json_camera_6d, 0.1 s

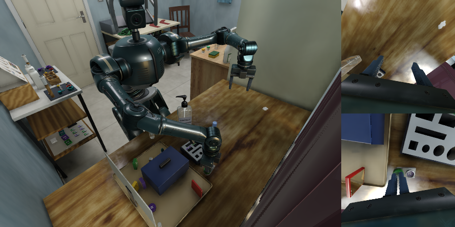R 167 248 787, 4 77 64, 43 -59 68, 7. L 366 -140 928, 5 76 64, 96 15 -25, 78. Base. Camera 744, -5 -76 -65
{"right": {"position": [0.167, 0.248, 0.787], "rotation": [-0.903, -0.243, 0.355, 0.428, -0.591, 0.683], "gripper": 0.007}, "left": {"position": [0.366, -0.140, 0.928], "rotation": [0.287, -0.627, 0.724, 0.957, 0.149, -0.251], "gripper": 0.078}, "base": [0.000, 0.000, 0.000]}

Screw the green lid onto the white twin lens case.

{"right": {"position": [0.167, 0.249, 0.788], "rotation": [-0.902, -0.244, 0.356, 0.429, -0.591, 0.683], "gripper": 0.009}, "left": {"position": [0.366, -0.140, 0.928], "rotation": [0.287, -0.627, 0.724, 0.957, 0.149, -0.251], "gripper": 0.078}, "base": [0.000, 0.000, 0.000]}
